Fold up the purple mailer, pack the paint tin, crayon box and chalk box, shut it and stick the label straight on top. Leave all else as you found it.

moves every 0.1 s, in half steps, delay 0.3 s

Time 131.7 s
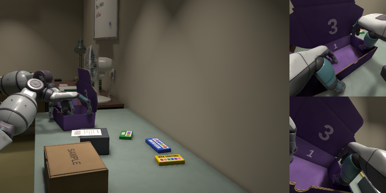C510 R421584574554584504582446519057t520520653i530599655m506596654e355598461 L388596603503591458404491474053t521492653i525390654m508446591e251570634

R515552499489504513500t503507500i500495500
R517550500 Lt500505500i496497501
R517548500
R515548499 Li496497500
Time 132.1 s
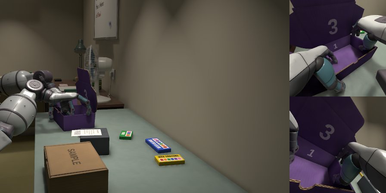C510 R421585574555583502582445518055t520523653i530604655m506594654e354599462 L388596603503591459404491474053t521492653i525390654m508446591e251570634

R517550500i500488500 Li497497500m500500501
R517552500 Lt500501500i496496499
Rt500494500m500502500 Lm500500501
R520548499491504518500i501483500 L506534502i495496499
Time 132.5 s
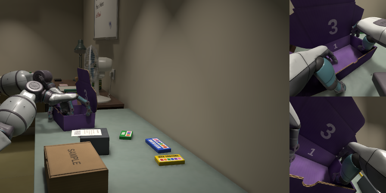C510 R421586575556583502581445519055t521526653i529608654m506594654e353599462 L388596603503591459404491474059t521496653i525389655m508446592e250570634

Ri501480500 Li495496499
Ri501477500 Li494495499
R519546501i501475500
R519536501i501473500 Li493494499
